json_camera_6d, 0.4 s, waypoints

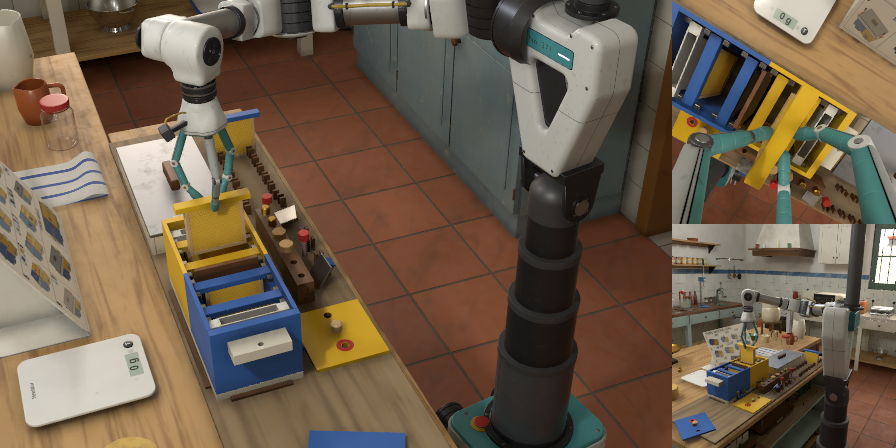R -222 -45 1744, 2 83 56, -36 -52 77, 25, tips 0 -21 200, 15 9 200, -16 9 200. Base. Camera 1212, -2 -82 -57
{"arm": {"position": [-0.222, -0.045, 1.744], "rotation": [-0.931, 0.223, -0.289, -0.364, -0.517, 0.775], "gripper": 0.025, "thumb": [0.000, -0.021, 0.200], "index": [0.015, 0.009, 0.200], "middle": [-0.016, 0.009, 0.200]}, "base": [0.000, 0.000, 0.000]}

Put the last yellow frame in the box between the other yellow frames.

{"arm": {"position": [-0.221, 0.016, 1.787], "rotation": [-0.937, 0.214, -0.275, -0.348, -0.526, 0.776], "gripper": 0.010, "thumb": [0.000, -0.013, 0.198], "index": [0.013, 0.003, 0.198], "middle": [-0.015, 0.003, 0.199]}, "base": [0.000, 0.000, 0.000]}
